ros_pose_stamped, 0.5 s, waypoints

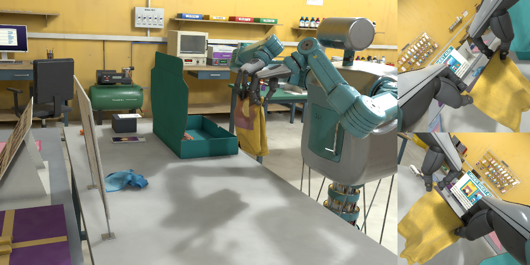R 488 -32 327, 20 7 -98, 93 31 21, 5, tips 15 32 125, 21 52 126, 4 52 126. L 497 91 328, 19 -8 -98, -92 33 -21, 4, tips 14 -31 125, 21 -50 125, 3 -50 125. Base. Camera 1142 1214 568, -35 -90 -27, -94 35 5
right_pose: {position: {x: 0.4884, y: -0.0324, z: 0.3275}, orientation: {x: 0.582, y: 0.807, z: 0.086, w: 0.061}}
right_gripper: {position: 0.0048}
right_thumb: {thumb_x: 0.0151, thumb_y: 0.0323, thumb_z: 0.1251}
right_index: {index_x: 0.0205, index_y: 0.0519, index_z: 0.1260}
right_middle: {middle_x: 0.0036, middle_y: 0.0522, middle_z: 0.1263}
left_pose: {position: {x: 0.4971, y: 0.0911, z: 0.3280}, orientation: {x: -0.571, y: 0.814, z: -0.088, w: 0.058}}
left_gripper: {position: 0.0041}
left_thumb: {thumb_x: 0.0144, thumb_y: -0.0307, thumb_z: 0.1254}
left_index: {index_x: 0.0208, index_y: -0.0499, index_z: 0.1255}
left_middle: {middle_x: 0.0032, middle_y: -0.0497, middle_z: 0.1250}
base: {forward: 0.0000, left: 0.0000, turn_left: 0.000}

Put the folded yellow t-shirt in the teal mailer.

right_pose: {position: {x: 0.4882, y: -0.0333, z: 0.3276}, orientation: {x: 0.581, y: 0.807, z: 0.087, w: 0.061}}
right_gripper: {position: 0.0000}
right_thumb: {thumb_x: 0.0172, thumb_y: 0.0527, thumb_z: 0.1186}
right_index: {index_x: 0.0200, index_y: 0.0390, index_z: 0.1205}
right_middle: {middle_x: 0.0044, middle_y: 0.0452, middle_z: 0.1222}
left_pose: {position: {x: 0.4970, y: 0.0906, z: 0.3283}, orientation: {x: -0.571, y: 0.814, z: -0.087, w: 0.058}}
left_gripper: {position: 0.0000}
left_thumb: {thumb_x: 0.0171, thumb_y: -0.0520, thumb_z: 0.1191}
left_index: {index_x: 0.0194, index_y: -0.0374, index_z: 0.1207}
left_middle: {middle_x: 0.0045, middle_y: -0.0446, middle_z: 0.1222}
base: {forward: -0.0082, left: -0.1581, turn_left: -0.002}
